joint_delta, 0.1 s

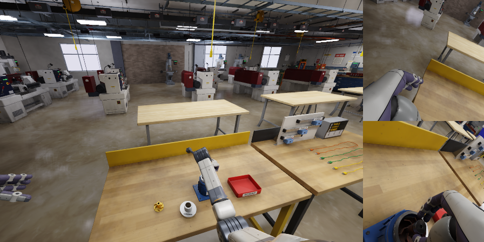R joints 29 19 17 75 -22 -87 53, 565 -557 1015, 1 1 -100, 20 -98 0, 29, tips 15 24 124, 24 68 125, 7 69 125, -10 40 65, -21 39 60. L joints 43 18 -3 107 48 -93 60, 612 144 1314, 9 -81 -59, -97 -20 14, 96, tips 15 12 123, 21 -106 124, 4 -106 125, -13 -107 122, -28 -104 102. Torso joints 897. Base. Camera 125 -53 1643, 75 -53 -40, -57 -82 0

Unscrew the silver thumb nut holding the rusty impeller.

R615468512339345400752499t500500500i500499500m500500500r500500500l500500500 B500500500
